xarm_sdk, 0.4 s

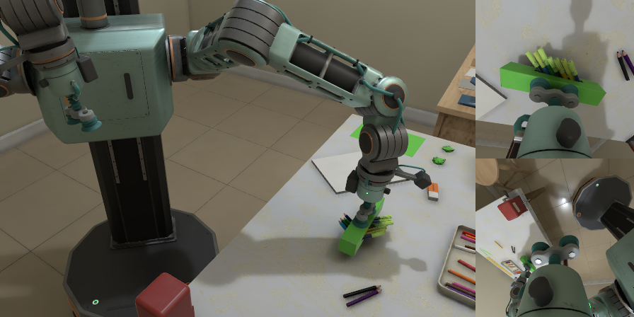R 454 15 314, 2 17 -99, -79 -60 -12, 40. L 494 532 55, 0 -1 -100, 71 -70 1, 0. Camera 1063 159 636, -81 15 -57, 18 98 0
right.set_servo_cartesian([454.2, 15.4, 313.8, -173.1, 7.1, -51.8])
right.set_gripper_position(850)
left.set_servo_cartesian([493.9, 531.6, 55.4, 179.5, 0.4, 45.3])
left.set_gripper_position(0)

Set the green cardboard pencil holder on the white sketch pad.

right.set_servo_cartesian([454.0, 15.7, 313.9, -173.0, 7.1, -51.9])
left.set_servo_cartesian([426.3, 562.6, 87.0, 179.5, 0.4, 45.3])
